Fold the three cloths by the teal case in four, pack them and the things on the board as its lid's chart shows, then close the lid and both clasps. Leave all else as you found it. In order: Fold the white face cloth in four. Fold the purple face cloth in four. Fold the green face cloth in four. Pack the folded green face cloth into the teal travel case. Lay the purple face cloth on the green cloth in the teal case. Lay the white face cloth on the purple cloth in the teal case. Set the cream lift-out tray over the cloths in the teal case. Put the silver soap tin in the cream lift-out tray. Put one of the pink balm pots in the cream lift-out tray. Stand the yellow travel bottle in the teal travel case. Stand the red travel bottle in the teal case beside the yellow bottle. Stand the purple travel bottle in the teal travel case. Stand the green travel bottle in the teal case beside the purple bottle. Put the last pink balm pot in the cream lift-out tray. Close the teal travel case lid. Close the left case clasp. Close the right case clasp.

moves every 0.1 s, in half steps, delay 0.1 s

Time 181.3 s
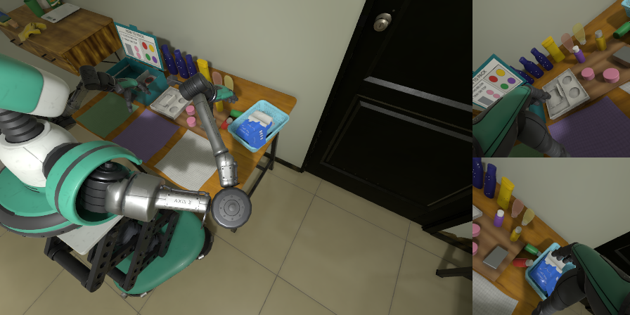C560 R474650386500600500548501588096t515488623i521606624m504606625r487607622l472604602e487631288 L383666421501600500451500413096t515512623i521394624m504394625r487393622l472396602e300666399

hold
B496500500
B484500500
B468500500
B454500500
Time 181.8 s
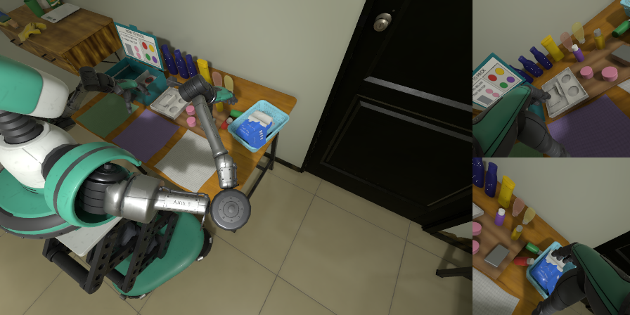C560 R473651383499600499548501588096t515488623i521606624m504606625r487607622l472604602e486631286 L382667418500600499451499413096t515512623i521394624m504394625r487393622l472396602e299666397

L494492489 B444500499
B440500499
B441500499
B448500500
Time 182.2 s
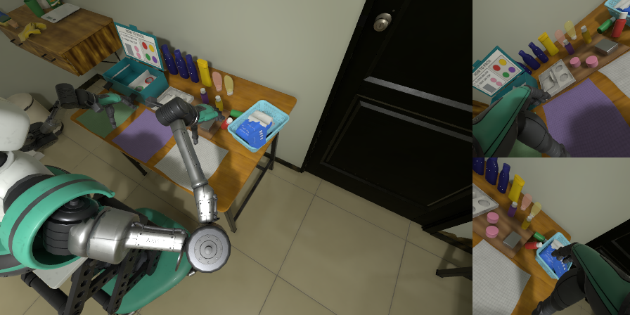C560 R459650359500600500548500588096t515488623i521606624m504606625r487607622l472604602e472631261 L369666394501600500451500413096t515512623i521394624m504394625r487393622l472396602e286666372

B458500500
B473500500
B488500500
hold
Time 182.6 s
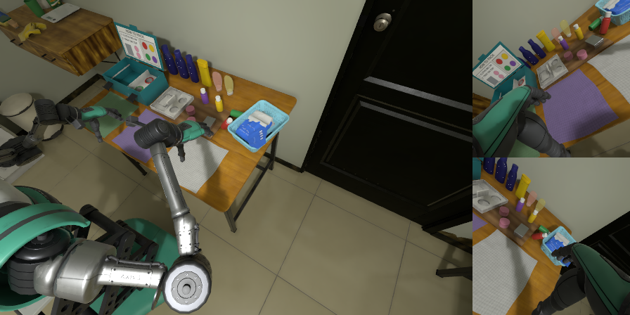C560 R453650347500600500548500588096t515488623i521606624m504606625r487607622l472604602e467631250 L362665382501600500451501413096t515512623i521394624m504394625r487393622l472396602e280666362

hold
hold
hold
hold
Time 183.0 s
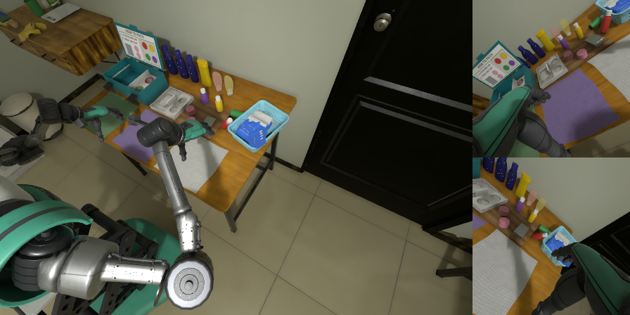C560 R454651349500600499548501588096t515488623i521606624m504606625r487607622l472604602e466631250 L363666384501600500451500413096t515512623i521394624m504394625r487393622l472396602e280666362

hold
hold
hold
hold
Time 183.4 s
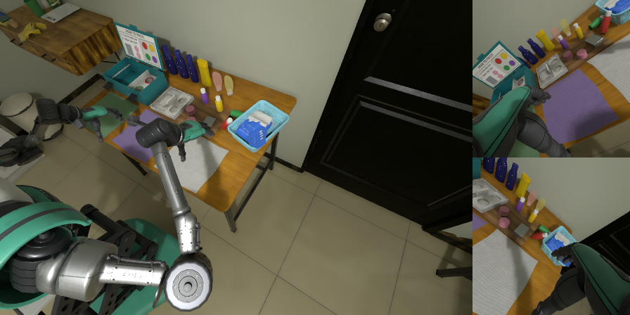C560 R453650348500600500548501588096t515488623i521606624m504606625r487607622l472604602e466631250 L363666383501600500451500413096t515512623i521394624m504394625r487393622l472396602e280666361

hold
R498500499
R495504502500502504500
R488508503502504512500
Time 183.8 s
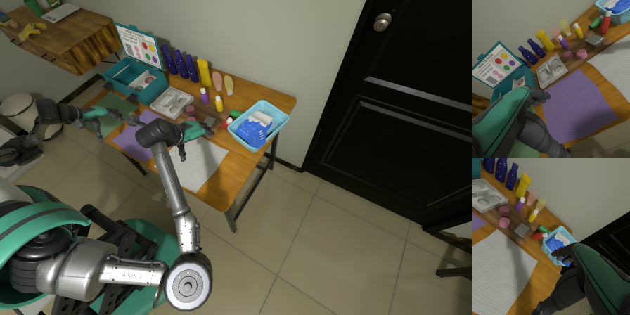C560 R453651348500600500548501588096t515488623i521606624m504606625r487607622l472604602e466631250 L363666383501600500451500413096t515512623i521394624m504394625r487393622l472396602e280666361

R480514507503506519500
R470520509504508528500
R459526511502512536500
R451528514501516544500
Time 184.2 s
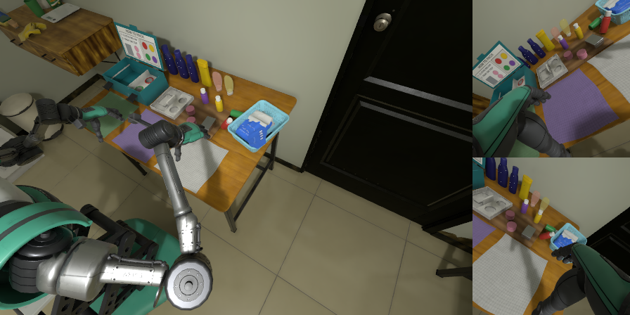C560 R447654350484599502552507585096t515488623i521606624m504606625r487607622l472604602e466633250 L363666383501600500451500413096t515512623i521394624m504394625r487393622l472396602e280666361

R442530514500520552500
R435528516499524563500e493522501
R431526514496530570500e492522499
R427524514491536577500e489528500
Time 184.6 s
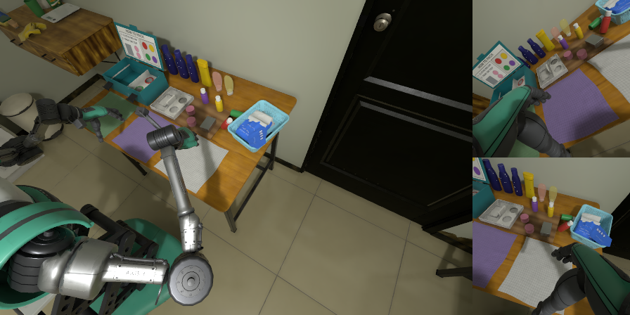C560 R433659353447585507557530576096t515488623i521606624m504606625r487607622l472604602e465638252 L363666383501600500451500413096t515512623i521394624m504394625r487393622l472396602e280666361

R426520516485540583500e487534501
R428514517480544589500
R434508518473548595500
R440504518463552602500
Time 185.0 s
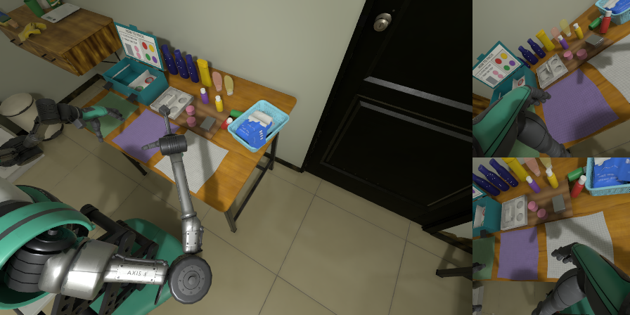C560 R417662357411541521546571554096t515488623i521606624m504606625r487607622l472604602e462644251 L363666383501600500451500413096t515512623i521394624m504394625r487393622l472396602e280666361

R452500521455554607500
R465502522446554612500
R478502526439554618500e472540484
R499478534443556624500e476532481
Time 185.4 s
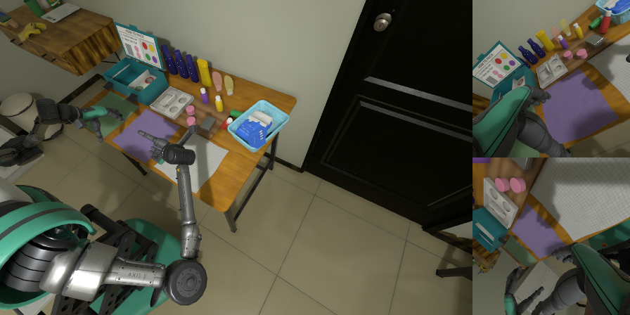C560 R408660363417483553489598514096t515488623i521606624m504606625r487607622l472604602e457654250 L363666383501600500451500413096t515512623i521394624m504394625r487393622l472396602e280666361

R527424544464556615500e486516481
R555374545490556596500e497498486
R571352537504554582500e507486488
R581358524506550579500e509484489
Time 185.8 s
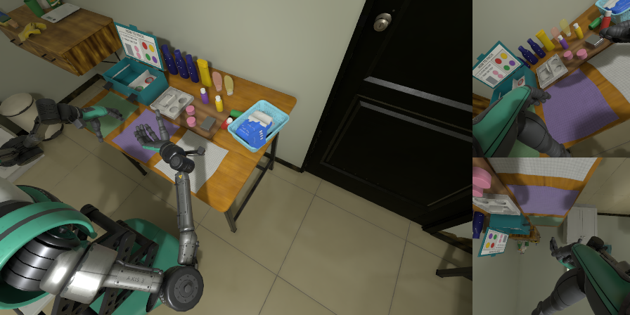C560 R419637374480449584422560518096t515488623i521606624m504606625r487607622l472604602e454656246 L363666383501600500451500413096t515512623i521394624m504394625r487393622l472396602e280666362

R587374511504546578500e508484491
R589394501501544579500e507484490
R586418491499542580500
R581442484495538578500e506488492
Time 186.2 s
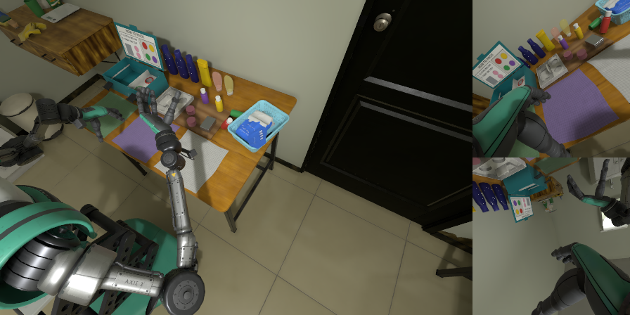C560 R438617375530452583411517542096t515488623i521606624m504606625r487607622l472604602e456653244 L363666383501600500451500413096t515512623i521394624m504394625r487393622l472396602e280666362

R574466479491536577500e506488492
R567494474486532579500
R562530472481530585500
R551576472475528594500
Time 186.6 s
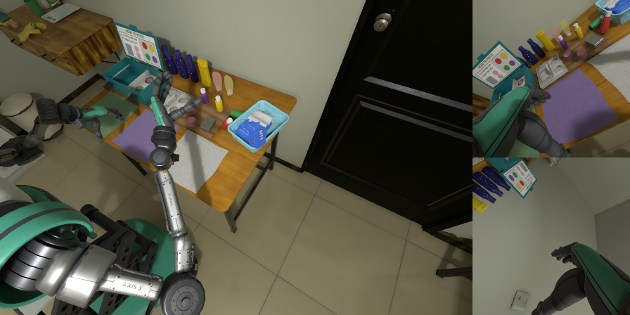C560 R455614371568489573428473564096t515488623i521606624m504606625r487607622l472604602e457650242 L363666383501600500451500413096t515512623i521394624m504394625r487393622l472396602e280666361

R537608468469528598500
R518622462466526596500e488516488
R499620456463524588500e489514489
R482612449463522582500
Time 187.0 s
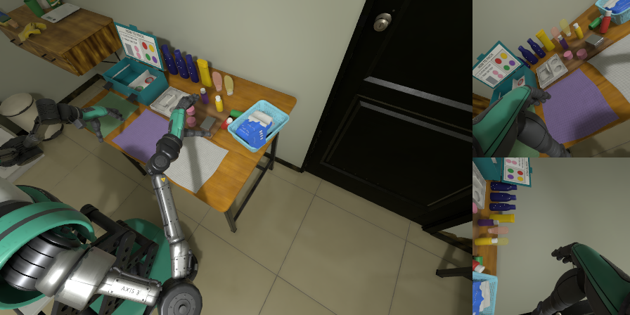C560 R461639363566552554469453583096t515488623i521606624m504606625r487607622l472604602e456651239 L363666383501600500451500413096t515512623i521394624m504394625r487393622l472396602e280666361

R473600445463522571500
R465592444464520565500
R463582445465518557500
R461572449467516551500e485516494
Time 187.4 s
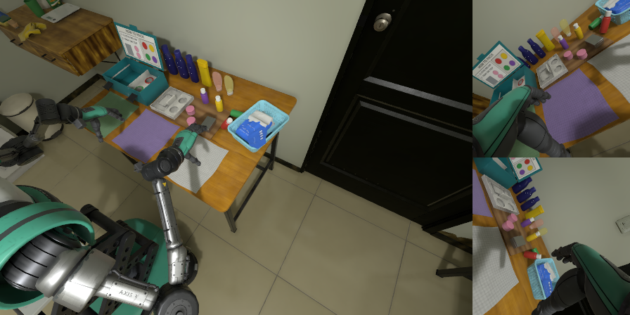C560 R453664349531592524506473596096t515488623i521606624m504606625r487607622l472604602e452654236 L363666383501600500451500413096t515512623i521394624m504394625r487393622l472396602e280666362

R461562453470512544500e484518496
R465550459474510535500e487514495
R471536466479508528500e492510494
R479524474484504522500e493506497
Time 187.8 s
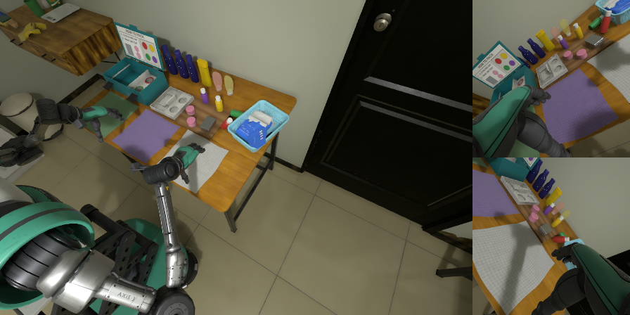C560 R445674340509599506518492598096t515488623i521606624m504606625r487607622l472604602e450657235 L363666383501600500451500413096t515512623i521394624m504394625r487393622l472396602e280666361

R485516483490502513500
R492506492495502507500
R497502497
hold
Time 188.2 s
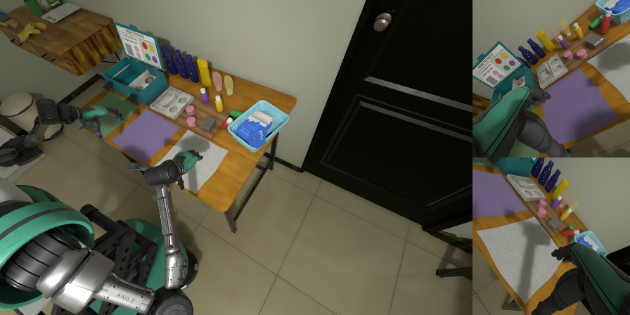C560 R442677337500600500520500598096t515488623i521606624m504606625r487607622l472604602e449658234 L363666383501600500451500413096t515512623i521394624m504394625r487393622l472396602e280666361

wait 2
R500504500t500505501i500495501m500494500r500494500l500496502 L511500494500502500500t500495501i500505501m500506500r500506500l500504502
R500508500t500511501i500489501m500489500r500489500l500492504 L527502488500506500500t500489501i500511501m500511500r500511500l500508504
R500514500t500511501i500488501m500488500r500488500l500492504 L544506479500510500500t500489501i500512501m500512500r500512500l500508504
R502518501t500513500i500488500m500488500r500488500 L552510474500512500500t500487500i500512500m500512500r500512500
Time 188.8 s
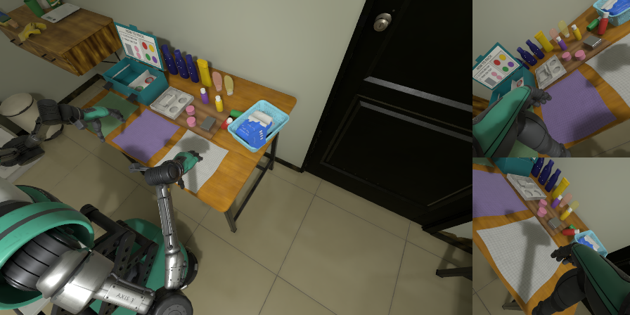C560 R442678337500600500520500598092t515493624i521600625m504601625r488601622l472600604e448658234 L365666382501600500450500414092t515507624i521400625m504400625r488399622l472400604e282666362

R500520500t500512500i500489500m500488500r500488500l501494503 L555512473500514500500t500488500i500511500m500512500r500512500l501506503
R500520500t500512500i500489500m500488500r500488500l501490503 L555516473500514500500t500488500i500511500m500512500r500512500l501510503
R500520500t500513500i500489500m500488500r500488500l500486502 L552518474500514500500t500487500i500511500m500512500r500512500l500514502
R500520500t500511500i500489500m500488500r500488500l500486501 L550522475500514500500t500489500i500511500m500512500r500512500l500514501
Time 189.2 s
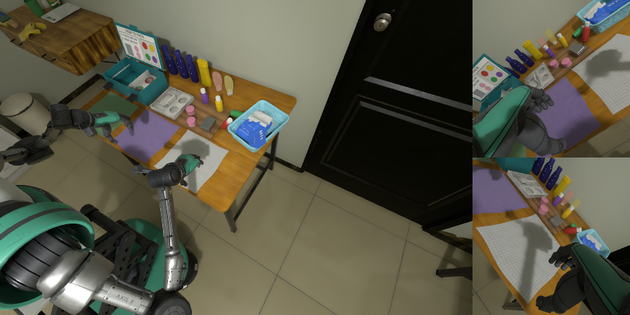C560 R442682337500600500520500598061t515509624i521584626m504585625r488585622l473591608e447659233 L376669377500600500442500419061t515491624i521416626m504415625r488415622l473409608e291668363

R500518500t500510500i500489500m500489500r500489500l500489500 L548524479500514500500t500490500i500511500m500511500r500511500l500511500
R501518498t500507500i500495500m500495500r500495500l500496500 L546526478501514498500t500493500i500506500m500505500r500505500l500504500
R500520500t500502500i500496500m500496500r500497500l500496500 L542526479501514498500t500498500i500504500m500503500r500503500l500504500
R500520500t500498500m500499500l500497500 L539528480500512500500t500501500l500503500
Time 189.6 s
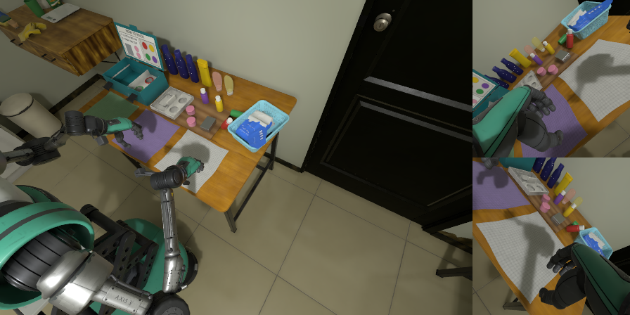C560 R442686337500600500520500598036t515521624i521572626m504572625r488572622l472576609e446660231 L387674372500600500434500425036t515479625i521428626m504428625r488428622l473424609e297669362

R500520500t500504499i500496499m500497499 L537530479500512500500t500497499i500504499m500503499
R500520500t500502500i500499500m500499500 L536532481500514500500t500498500i500500499m500501500
R498520499t500504500i500498500m500499500 L534532482500514500500t500496500i500501500m500501500
R498518499t500500501i500501500m500501500 L531532483500514500500t500500501i500498500m500499500
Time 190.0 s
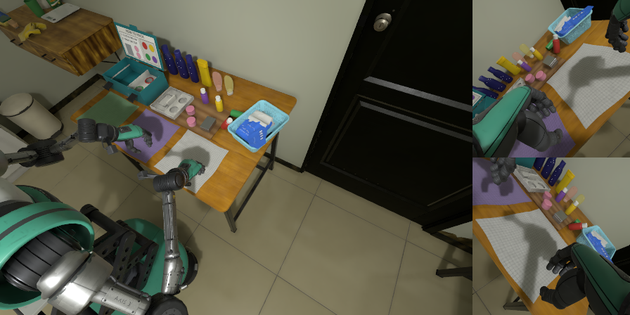C560 R442691337500600500520500598031t515523624i521569625m504570625r488571622l472573609e445661230 L395680368500600500427500432031t515477624i521432625m504430625r488429622l473427609e301671360

R500518500501500498500i500501500 L529538484501512498500
R500520500t500499500 L526542485499510497500t500501500i500499500e502506494
R500520500 L523548486498508499500e501506494
R500520500 L520548489500508500500
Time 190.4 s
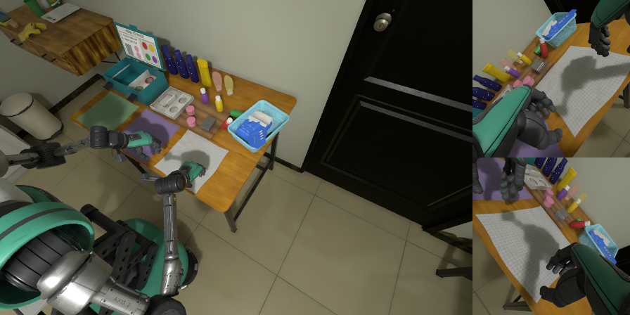C560 R442695337500600500520500598032t515523625i521570625m504570625r488571622l472573609e443662230 L401688364500600500421500438032t515477625i521430625m504429625r488429622l473427609e302672358

R500514500 L515542489500508500500
R500510500 L511532494501506498500
R500504500 L506518496
R500502500
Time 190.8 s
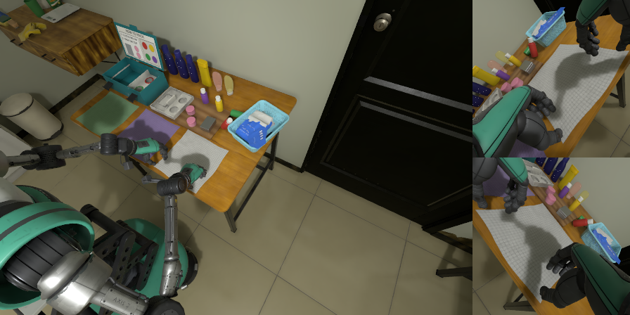C560 R442698337500600500520500598032t515523624i521570625m504571625r488571622l472573609e442662229 L405697362500600500418500443032t515477625i521430625m504429625r488429622l473427609e303673357

L500498500500500500500
hold
R500500500 L500500500
R500508500 L498508499
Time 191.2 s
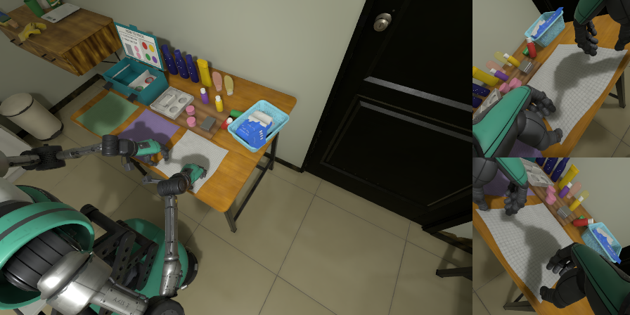C560 R442698337500600500520500598032t515523624i521570625m504571625r488571622l472573609e442662229 L405697362500600500418500443032t515477625i521430625m504429625r488429622l473427609e302674356

R498516499 L498514499
R499520497 L499518502
R499518497499498502500 L499518502
hold
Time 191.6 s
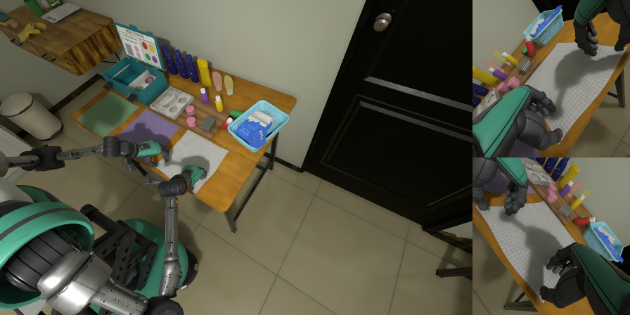C560 R442702336500600500520500598032t515523624i521570625m504571625r488571622l472573609e441663228 L405701362500600500418500443032t515477625i521430625m504429625r488429622l473427609e301674356

R500504500
L500500500
hold
hold
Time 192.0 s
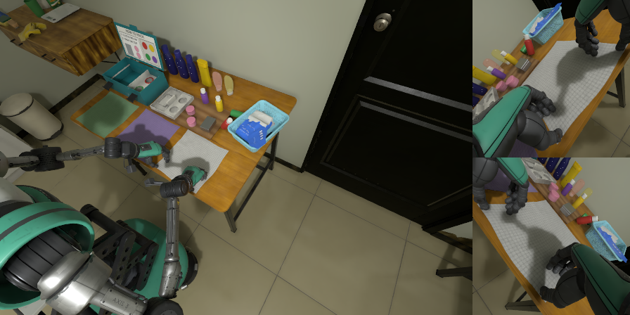C560 R442703336500600500519500598032t515523624i521570625m504571625r488571622l472573609e441663228 L405702362500600500418500443032t515477625i521430625m504429625r488429622l473427609e301674355

R500502500 L500502500
R500504500 L500504500
R500506500 L501506498
R500506500 L499508497
R500508500
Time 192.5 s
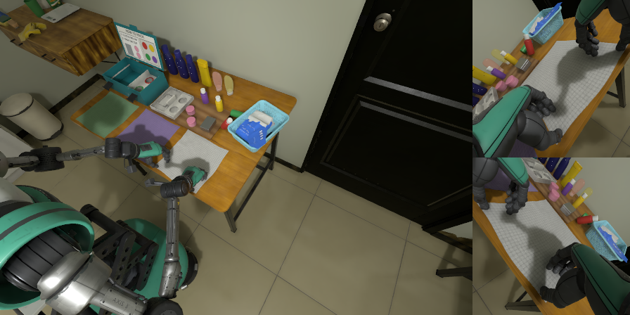C560 R442703336500600500519500598032t515523624i521570625m504571625r488571622l472573609e441663228 L405702362500600500418500443032t515477624i521430625m504429625r488429622l473427609e301674355

L498508499
R500508500
hold
Li500500501
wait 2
R500506500498500499500
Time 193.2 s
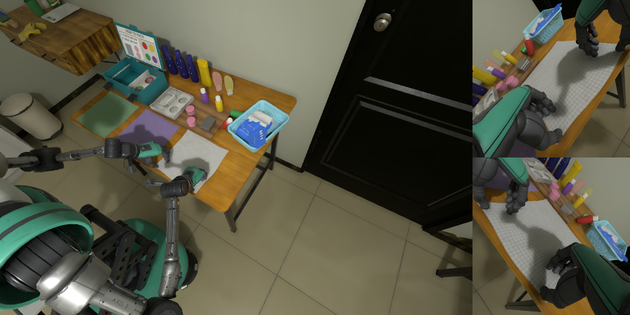C560 R442703336500600500519500598032t515523624i521570625m504571625r488571622l472573609e441663229 L405702362501600500418501443032t515477624i521430626m504429625r488429622l473427609e301674355

R500506500497500501500 Li501500500
R500506500497500501500
R500506500
hold
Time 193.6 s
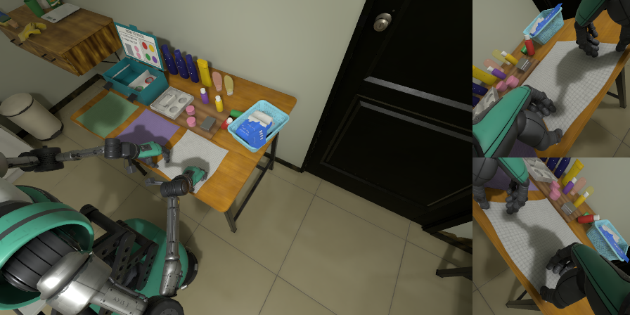C560 R442704336500600498519502598032t515523624i521570625m504570625r488571622l472573609e441663229 L405702362501600500418501443032t515477624i521430626m504429625r488429622l473427609e301674355

hold
Ri500501500
Li500499500
Lt500501500
hold
Rt500502500i500498500m500498500r500497500l500498500 Lt500498500i500503500m500502500r500503500l500502500
Rt500505500i500496500m500496500r500495500l500495500 Lt500495500i500505500m500504500r500505500l500504500
Rr500495500 Lr500505500l500504500
Rt500505500i500496500m500496500r500495500l500495500 Lt500495500i500505500m500504500r500505500l500505500
Rt500505500i500496500m500496500r500495500l500494500 Lt500495500i500505500m500504500r500505500l500505500
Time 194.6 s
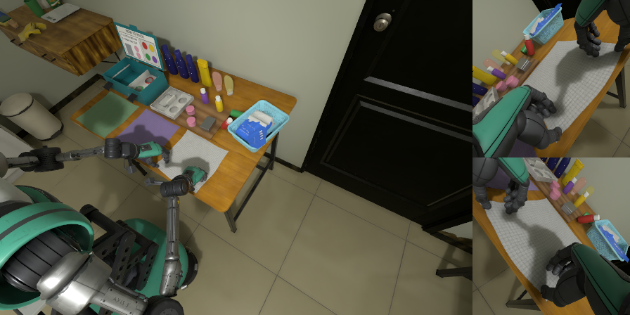C560 R442703336500600498519502598025t515526624i521567625m504566625r488565622l472568609e441663229 L405702362501600500418501443024t515473624i521433626m504433625r488434622l473431609e301674355

Rt500505500i500495500m500496500r500495500 Li500505500m500504500r500505500l500505500
Rt500505500i500495500m500496500r500495500l500494500 Lt500496500i500506500m500504501r500505500l500506500
Rt500505500i500495500m500496501r500495500l500494500 L498508499t500495500i500506500m500504501r500505500l500506500
Rt501506500i500494500m500496501r500495500l500494500 Li500507499m500505500r500505500l500506500
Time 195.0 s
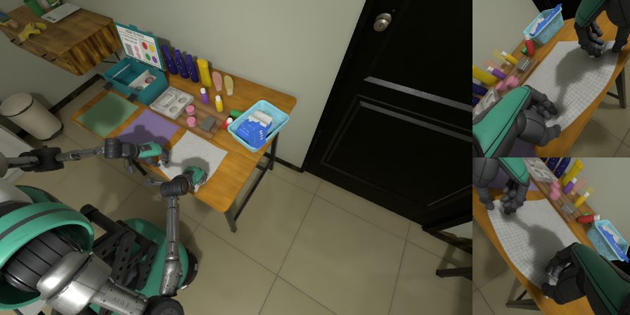C560 R442703336499600498519502598017t514530625i521563626m504562625r488560622l472562610e441663229 L405702362501600500418501443016t515468624i521437626m504438626r488440622l472438609e301674355

Rt501506500i500494500m500495500r500495500l500494500 Lt500495500i500508499m500506499r500505500l500506500
Rt501506500i500493500m500494500r500494500l501494500 Lt500495500i499507500m500506500r500505500l500506500
Rt500506499i500492499m500494499r500494500l501494500 Lt500495500i499506500m500505500r500505500l500506500
Rt500507500i500491499m500494500r500494500l500494500 Lt500494500i499501499m500506500r500506500l500506500
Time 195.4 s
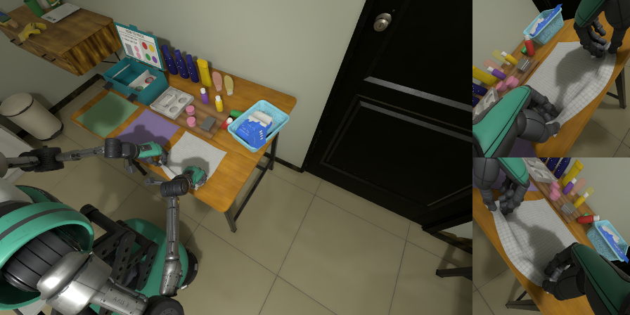C560 R442703337500600499519501598007t515536625i522558627m504557626r488553622l472554610e441663229 L405702362501600500418501443006t515464625i521443627m504443626r488446622l472445610e301674355

Rt500506500i499491499m500494500r500495500 Lt499494499m500507499r500506500l500505500
Rt500506500i499497499m500495500 Lt499493500m500506500
Rt500507499m500494499 Lm500501499
R501508498t501517494i499488496m500495497 Lt500495499i500501500m500502499r500500499l501499499
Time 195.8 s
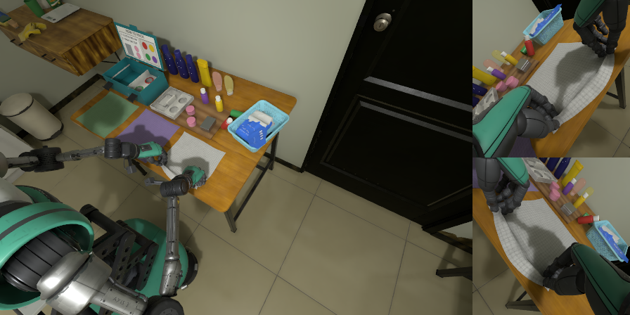C560 R442703337500600499519501598000t515539626i521554627m504552627r487547622l472549610e441663229 L405702362501600500418501443000t515460626i521442626m504448627r488453622l472451610e301674355

Rt503530486i498481492m501491495 Lt501483494i500511497m500508497l501500500
R501506498t505539479i497475489m501488493 Lt503470487i499518494m501512496
Lt504461480i499522491m501515494l500501500
R503506499t505536481i494480490 L497508501r500501501
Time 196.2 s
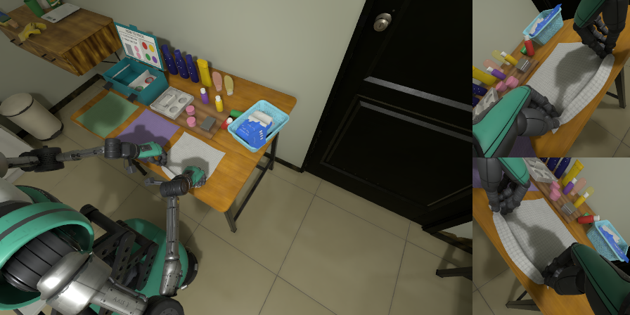C560 R442703337499600498519502598000t514543624i523549625m502551626r487547622l472549610e441663230 L405702362501600500418501443000t516459626i521444626m504448626r488452621l473451610e301674355

R503506499i496480490 L497508501
Lm498513493
Li502520491
R503508499 L497508501
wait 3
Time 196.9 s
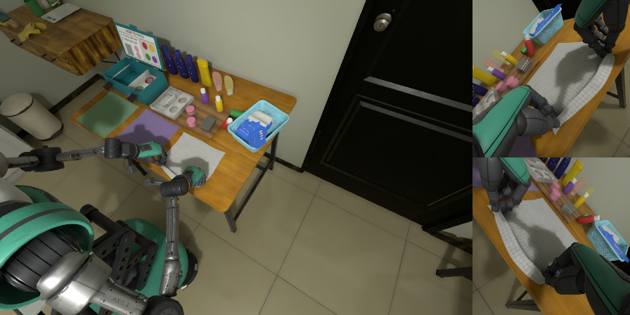C560 R442704337500600499519501598000t513544624i522551626m501551626r487547622l472549610e441663229 L405702362501600500418501443000t517459626i519445626m508449627r488453622l473451609e301674355

hold
hold
R504498502 L503500503
R506488507 L506492507
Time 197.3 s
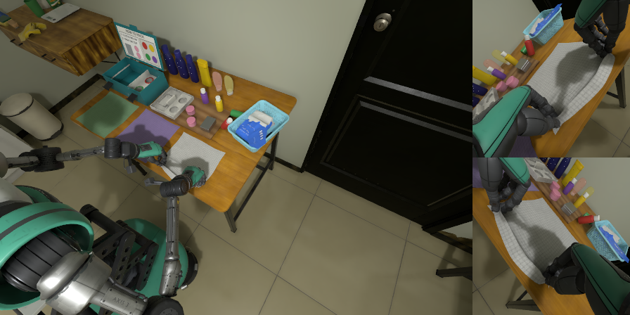C560 R442703337500600499519502598000t513544624i522551626m501551626r487547622l472549610e441663229 L405702362501600500418501443000t517459626i519445626m508449627r488453622l473451609e301674355

R509476515 L511478515
R510466517 L515468521
R513462521 L517462522
R516462524 L517464522
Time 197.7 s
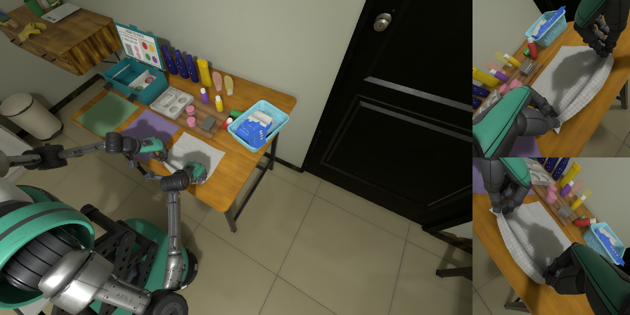C560 R444698340499600498519502598000t513544624i522551626m501551626r487547622l472549610e443663233 L408697365500600500418500443000t517459626i519445626m508448627r488453622l473451609e304673357

R518464525 L517466527
R519468528 L517470527
R518474529 L518476529
R522478531 L521480533
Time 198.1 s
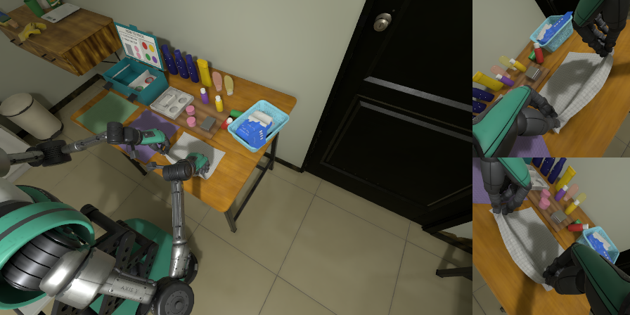C560 R448691346499600498519502598000t513544624i522551626m501551626r487547622l472549610e447663241 L412690371500600500418500443000t517459626i519445626m508448627r488453622l473451609e310670360

R523482534 L522484535
R524486536 L522486535
R524490536 L523492538
R524496536 L524498536
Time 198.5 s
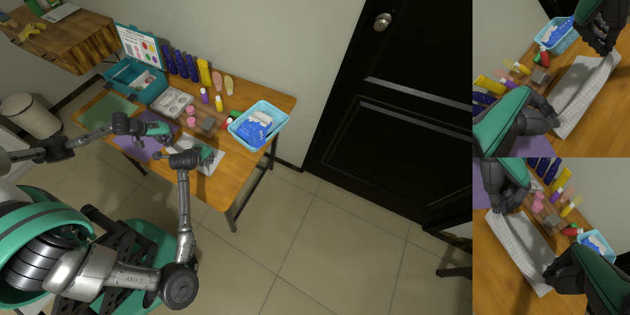C560 R452688352499600498519502598000t513544624i522551626m501551626r487547622l472549610e449663248 L416687378500600500418500443000t517459626i519445626m508448627r488453622l473451609e314667362

R524504536 L524506536
R526510537 L522512535
R524514536 L522514535
R523516534 L520516535
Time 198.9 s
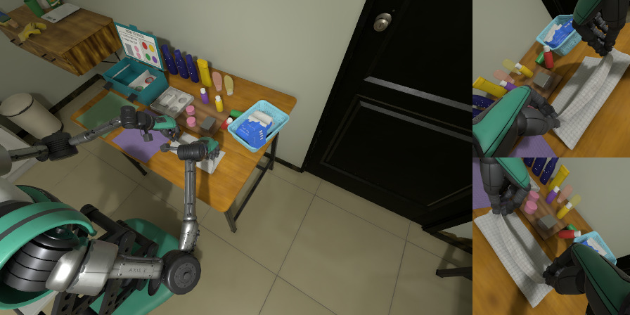C560 R457689360499600498519503598000t513544624i522551626m501551626r487547622l472549610e450664256 L421689385500600500418500443000t517459626i519445626m508448627r488453622l473451609e319665363

R520522530 L519522532
R521524528 L519524528
R516522524 L514522523
R511518515 L509518515
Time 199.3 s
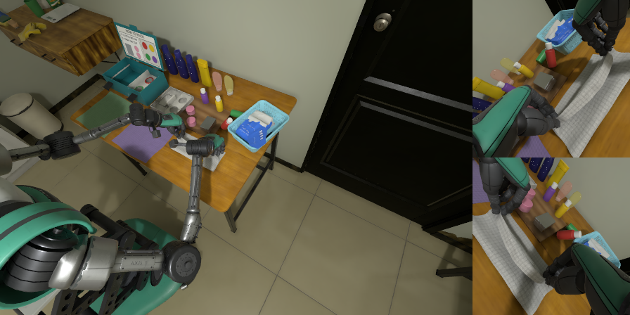C560 R462694367499600498519503598000t513544624i522551626m501551626r487547622l472549610e449665263 L426694392500600500418500443000t517459626i519445626m508448627r488453622l473451609e323663363

R506510507 L503510508
hold
hold
hold
hold
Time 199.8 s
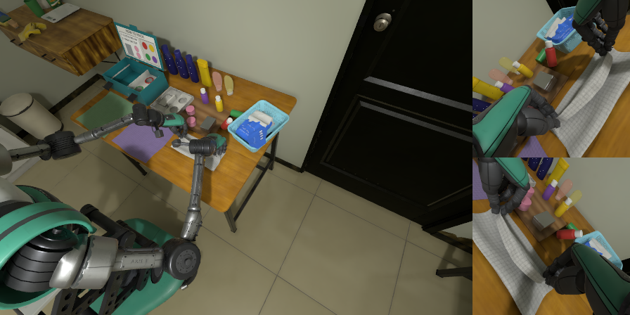C560 R462696368499600498519502598000t513544624i522551626m501551626r487547622l472549610e448665264 L426695393500600500418500443000t517459626i519445626m508448627r488453622l473451609e323662363

hold
R497506497 L495506496
R496514494500502500500 L493512491
R495518491 L492516488
R496516494503500499500 L493514491501500498500
R498510495 L496508494
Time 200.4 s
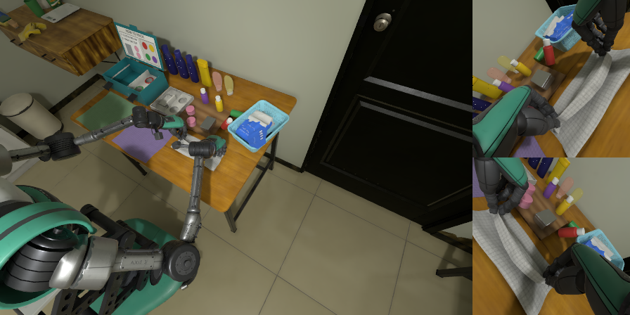C560 R462698367499600498520502598000t513544624i522551626m501551626r487547622l472549610e448666263 L425697392500600500418500443000t517459626i519445626m508448627r488453622l473451609e322664362

R499504497500500500500
R500498500 L500500500
hold
Rt507534482m504489495 Lt503461480r500499500l500499500
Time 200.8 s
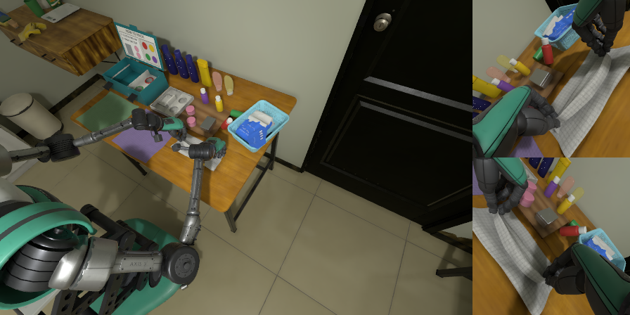C560 R462699367499600499520502598000t513544624i522551626m501551626r487547622l472549610e447666261 L425698391501600500418501443000t517459626i519445626m508448627r488453622l473451609e321665362

R500498500t505522489i498488494m503495496r499506500l499505500 L500498500t501473487i501512494m497506495r499494500l498494501
R500496500t503498498i499505499m502508499r500512500l499514501 L500496500t499498497i501494500m497493499r499485501l498487501
R500496500t501480500i499512499m500513499r499521500l499522501 Lt498517499i501487500m498486499r499478500l499480501
R500496500t502476501i499517500m501513499r500515500l501515500 L500496500t497521499i501486500m499482500r500483500l500485500
